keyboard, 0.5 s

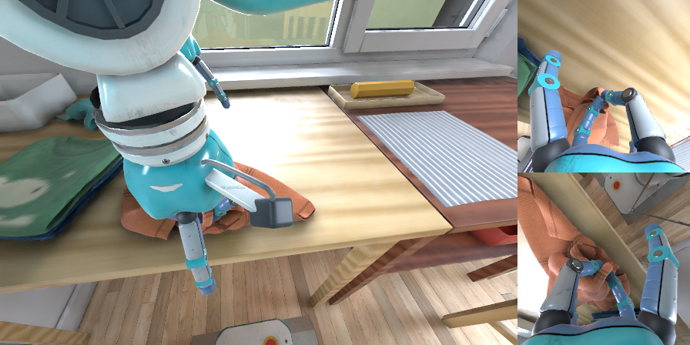R -66 200 124, -2 99 11, -98 0 -20, 1, tips 0 -9 120, 75 0 122, 0 6 119, -75 0 122. L -143 164 367, 0 100 0, 12 0 99, 0, tips 0 4 120, 76 0 122, 0 -5 118, -78 0 121. Base. Head -8 45. Camera 253, 0 71 71, 100 0 0

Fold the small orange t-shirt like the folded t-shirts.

R> d2 r8 w2 k1 q1 x1 ring 0 0 -1
